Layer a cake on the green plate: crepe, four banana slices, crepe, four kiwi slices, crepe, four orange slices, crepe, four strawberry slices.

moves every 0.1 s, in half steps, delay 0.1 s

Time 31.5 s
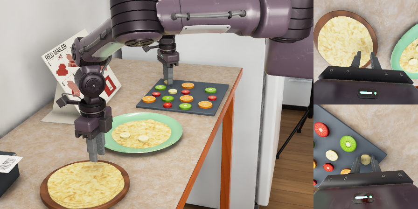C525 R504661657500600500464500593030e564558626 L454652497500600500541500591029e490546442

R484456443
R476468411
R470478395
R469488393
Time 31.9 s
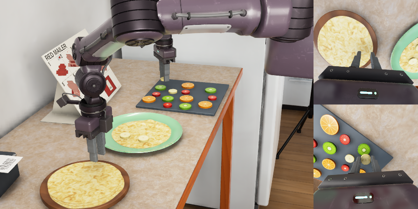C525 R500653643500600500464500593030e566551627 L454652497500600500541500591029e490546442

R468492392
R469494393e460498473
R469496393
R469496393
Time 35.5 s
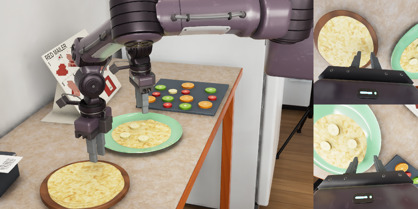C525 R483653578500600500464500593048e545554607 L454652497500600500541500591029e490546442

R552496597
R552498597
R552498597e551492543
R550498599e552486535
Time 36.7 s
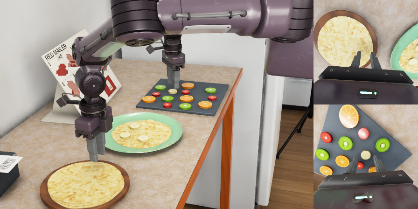C525 R509655633500600500464500593048e575551632 L454652497500600500541500591029e490546442

hold
hold
hold
R500498497
R499498496
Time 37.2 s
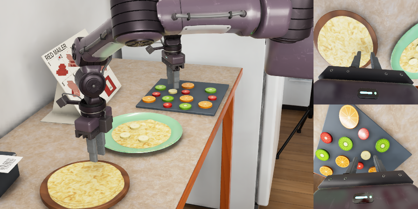C525 R508655633500600500464500593048e575551632 L454652497500600500541500591029e490546442

hold
hold
hold
R503522497
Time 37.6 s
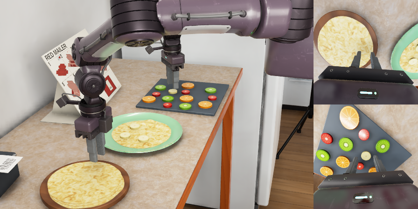C525 R508655632500600500464500593048e574551632 L454652497500600500541500591029e490546442

R503544497500500500483
R503532497
R502508499
hold
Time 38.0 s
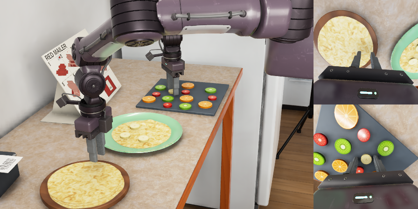C525 R508662632500600500464500593047e573554631 L454652497500600500541500591029e490546442

hold
hold
R502494499
R499476493e495484497
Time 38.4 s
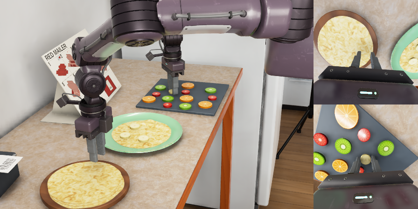C525 R508661632500600500464500593031e573554631 L454652497500600500541500591029e490546442

R497456477
R491456448
R482468419
R478480404
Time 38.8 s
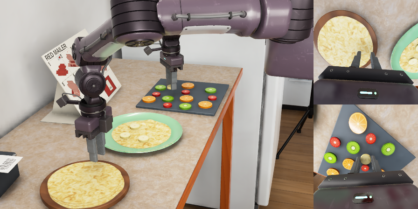C525 R506654624500600500464500593031e573551631 L454652497500600500541500591029e490546442

R475488401
R475494401e450504471
R478496404e448504468
R477496403e447508464
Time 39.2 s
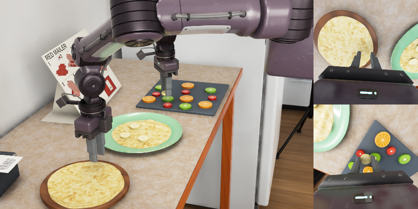C525 R501651602500600500464500593031e565551627 L454652497500600500541500591029e490546442

R478498401e447506458
R477500403
R478502404
R478506404
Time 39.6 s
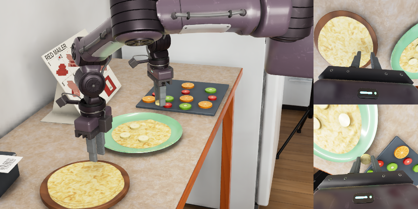C525 R496652581500600500464500593031e554552618 L454652497500600500540500591029e490546442

R476508405
R479520408
R482530416e459522435
R490538446e472522450
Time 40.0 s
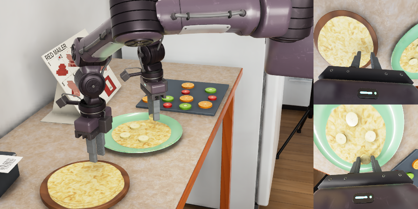C525 R491655560501600500464500593031e544557605 L454652497500600500541500591029e490546442

R496540480498500501516e488526473
R502526496e495516488
hold
hold
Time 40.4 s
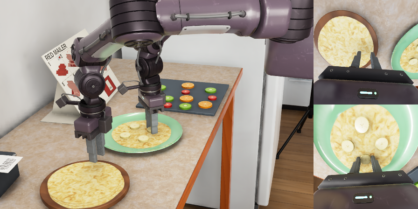C525 R489662554500600500464500593040e540561598 L454652497500600500541500591029e490546442

hold
hold
hold
hold
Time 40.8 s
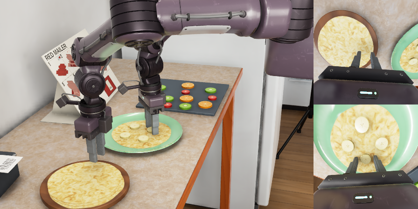C525 R489662554500600500464500593047e540560598 L454652497500600500541500591029e490546442

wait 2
R504498502
R505498503
hold
R503500503
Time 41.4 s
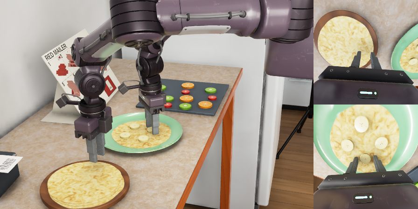C525 R490662555500600500464500593047e540560598 L454652497500600500541500591029e490546442

hold
hold
R508476506 L504520502
R517456517500500500510 L505540503
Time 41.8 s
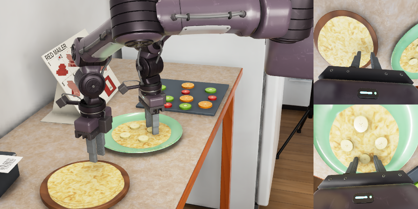C525 R490662555500600500464500593047e540561599 L454652497500600500540500591029e490546442

R534458544 L505536503
R552470569 L503524503
R562480581
R565488581e563484567 L503502500500500500478
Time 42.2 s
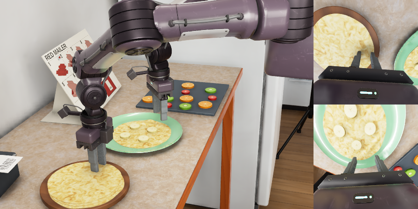C525 R498654566500600500464500593057e547556610 L454660497500600500541500591029e489550444

R562494581e565486560
R559496578e569488555
R561496580e572492550
R561496580e571492542
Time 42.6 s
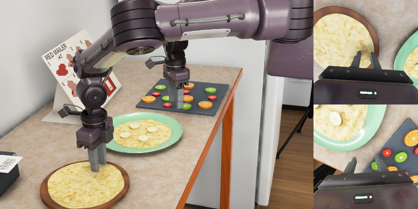C525 R511652585500600500464500593057e562553624 L454660497500600500541500591025e489551445

R561498580e572490537
R561500580 L504504499500500500497
R561500580
R561500580
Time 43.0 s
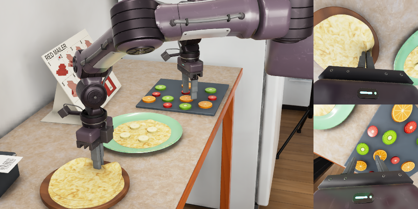C525 R524652603500600499464500593057e580551634 L454660498500600500541500591003e489551445

R561500580
R561502580
R561504580e570496507
R557506575e561496502
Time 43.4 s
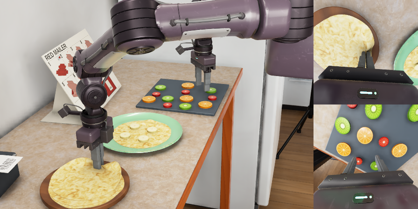C525 R537653621500600499464501593057e599551638 L454660498500600500541500591003e489551445

R542508554e538500499
R525512531
R511508514
hold
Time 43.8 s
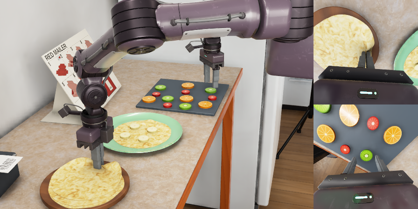C525 R545655632500600499464501593057e610550638 L454660498500600500541500591003e489551445

hold
R500498497
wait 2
R499498496
R498498494
hold
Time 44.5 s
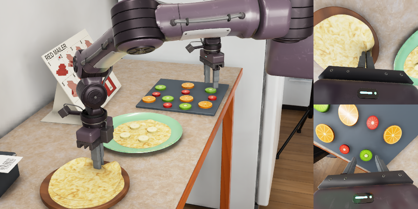C525 R545655632500600500464500593057e610551638 L454660498500600500541500591003e489551445

hold
hold
L504470502
L508434506e502462496
L509418511
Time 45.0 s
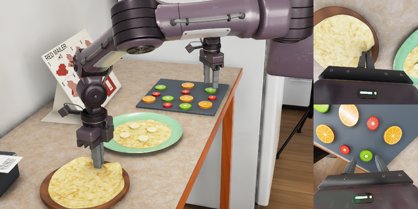C525 R544655632500600500464500593057e609551638 L454657498500600500541500591003e489550444

L513416513
L515414521
L517412527
L522414536e502460522
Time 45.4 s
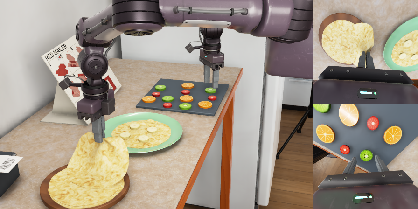C525 R545655632500600500464500593057e610551638 L456639502500600500541500591003e490540442

L528418547e504448536
L534438557e503454547
L537464563e501472554
L534502563
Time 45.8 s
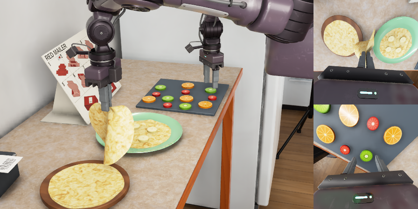C525 R545655632500600500464500593057e609550638 L462622512500600500541500591003e491530448

L528532560
L527542558
L532540561
L533538566
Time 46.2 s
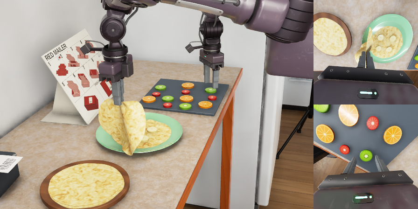C525 R545655632500600500464500593057e609551638 L468626527500600500540500591003e490532460

L535538567
L533544566
L530550561
L529556557
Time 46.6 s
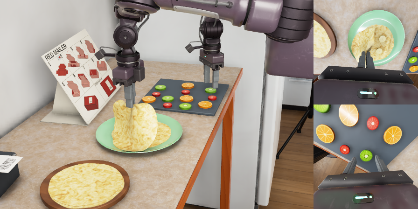C525 R545655632500600500464500593057e609550638 L475636542500600500541500591003e490539475

L529556557
L530548558
L532538561
L531530560
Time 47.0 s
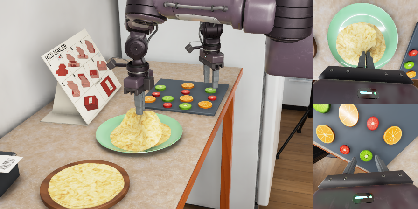C525 R544655632500600500464500593057e609550638 L481648556500600500541500591003e494549489

L528528552
L516534526
L502538499
L494534487
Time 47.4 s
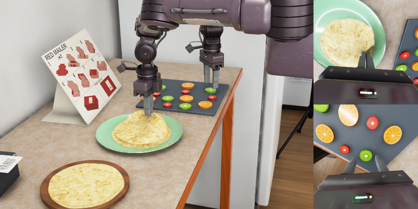C525 R545655632500600500464500593057e609550638 L487656568500600500541500591003e501555501

L494526484500500500510
L498514488500500500506
hold
hold
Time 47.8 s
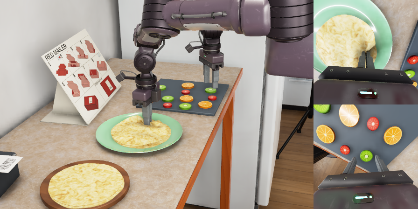C525 R544655632500600500464500593057e609550638 L485662565500600500541500591003e501559500

hold
hold
R500498497
hold
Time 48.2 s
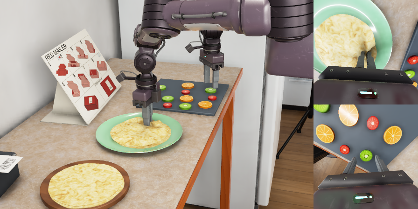C525 R545655632500600500464500593057e609550638 L486662566500600500541500591008e501559500

L502498496500500500505
L503498500
L504498502501500502513
L505500503
L505500506500500500521
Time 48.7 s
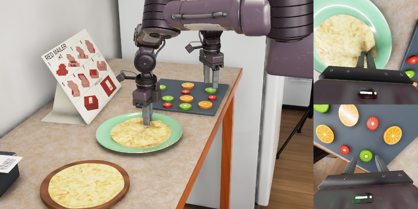C525 R544655632500600500464500593057e609550638 L486662566500600500541500591008e501559501

L506498508
L508498506
hold
L503498497
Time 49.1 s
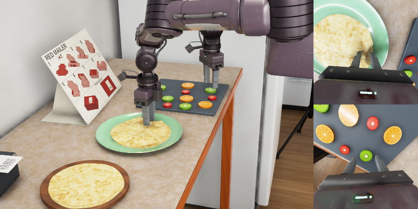C525 R544655632500600500464500593057e609550638 L487662568500600500541500591029e503560503

hold
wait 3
L501498494
hold
L501498494
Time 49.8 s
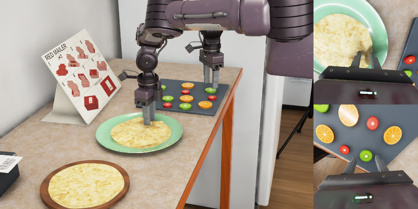C525 R544655632500600500464500593057e609550638 L487662568500600500541500591029e503560503

hold
hold
R502522496
R502542496501500502484
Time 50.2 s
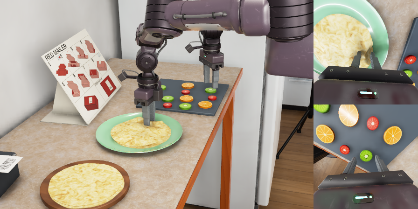C525 R544655632500600500464500593057e609550638 L487662568500600500541500591029e502560503

R502530499
hold
hold
hold
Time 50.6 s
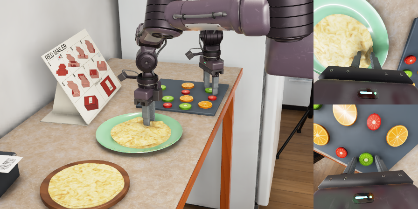C525 R544662632500600500464500593049e607552638 L487662568500600500541500591029e502560503

R503498497500500500497
hold
hold
R500494497 L502496496
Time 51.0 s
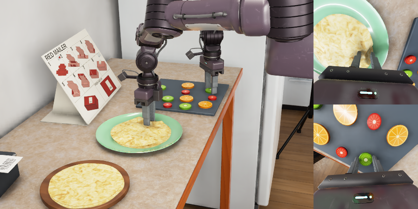C525 R545662632500600500464500593040e607552638 L487662568500600500541500591029e502560502

R496474493 L500476490
R488454482 L495454481
R467452460 L482452453
R446464438 L468462423e459466435
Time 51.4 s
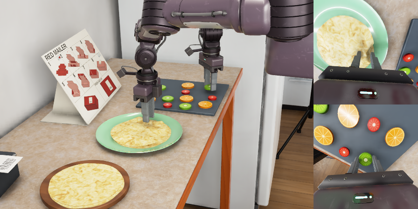C525 R543657631499600500464500593040e608551638 L486657567500600500541500591029e500556500

R433474425 L461476408e459474425
R431484422e410494491 L458488405e468480423
R435490424e409494484 L459494407
R436492426 L461494408
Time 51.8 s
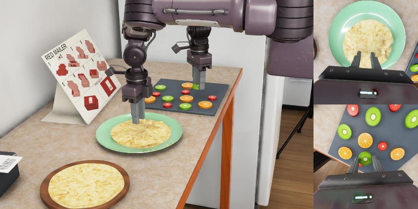C525 R530651615500600500464500593039e593549637 L478651548500600500540500591029e491550482

R436496426 L464496406
R435496424 L461496405
R434496423 L458498405
R432496424e411504452 L458500405e499492433
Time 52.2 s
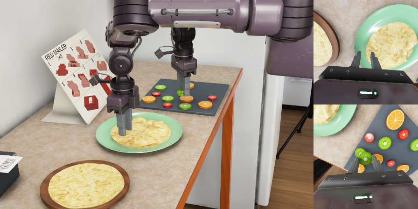C525 R515650599500600500464500593039e574550631 L469650528500600500541500591029e488547463

R432498424e414504446 L461500405e503488441
R433498425e423508441 L461500408e505492444
R435498427e425512435 L462506410e508500450
R436500426e429510429 L465510417e507504452
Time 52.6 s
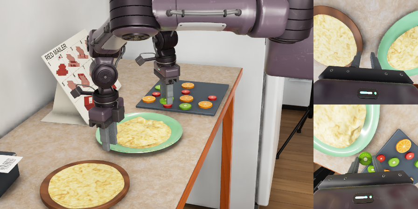C525 R500650582500600500464500593039e556551620 L460651507500600500541500591029e489545448

R435502424e432512421 L479506450e505506478
R435502427e437512414 Le501504502
R436504428
R436508431
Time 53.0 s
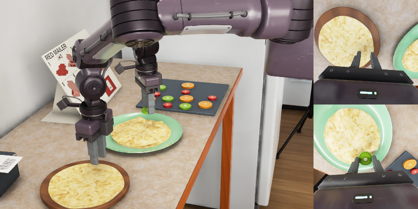C525 R485650565500600500464500593039e542553603 L455653495500600500541500591029e490545440

R437516430
R442524433
R462532457
R483536483501500502518 L503498500
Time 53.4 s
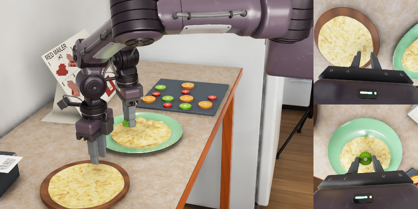C525 R471654549501600500464500593039e533558580 L455652495500600500541500591029e490545441

R497522500
hold
R505498503
hold
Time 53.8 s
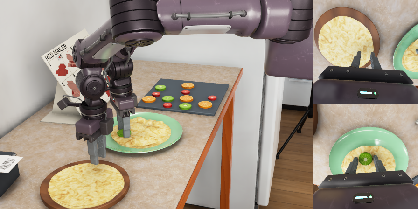C525 R468660546500600500464500593055e532562572 L455652495500600500541500591029e490545441

hold
hold
hold
R505498503
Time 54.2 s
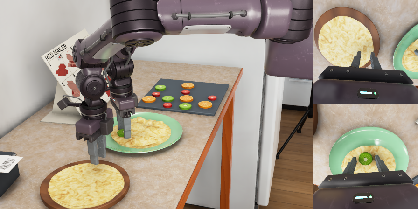C525 R468660546500600500464500593057e532562572 L455653495500600500541500591029e490545441

hold
hold
hold
hold
R507498502
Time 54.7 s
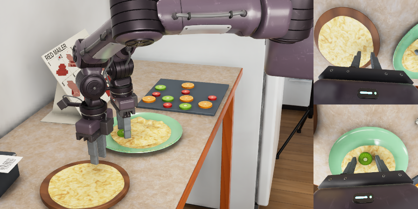C525 R468660546500600500464500593057e532562572 L455653495500600500541500591029e490545441

R509498505 L504498505
hold
R507498502
hold
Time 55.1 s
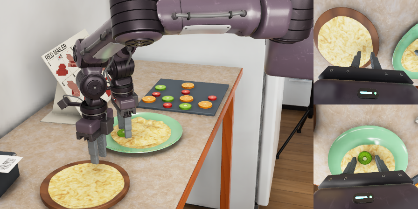C525 R468660547500600500464500593057e532562573 L455652496500600500541500591029e490545441

hold
R508476509
R512456524
R521458557e511466561
R533470587
